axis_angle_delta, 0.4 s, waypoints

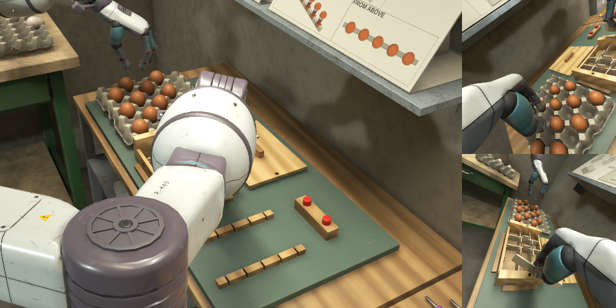R 730 -157 149, 2 4 -100, 51 86 5, 0, tips 22 49 153, 29 67 154, 6 67 155. L 781 292 175, 0 0 -100, -89 46 0, 19, tips 21 -39 153, 29 -78 155, 5 -78 154. Base. Camera 258 -919 801, 47 66 -58, 83 -56 2

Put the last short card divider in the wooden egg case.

right position: 0.2 5.8 -0.7; rotation: 0.02 -0.03 1.00 23.5; thumb: 0.2 1.7 -0.6; index: 0.0 -1.0 -0.4; middle: 0.0 -0.6 -0.3
left position: 0.0 0.0 0.0; gripper: 1.9; thumb: 0.0 0.0 0.0; index: 0.0 -0.1 0.0; middle: 0.0 0.0 0.0
base: 0.0 0.0 0.0
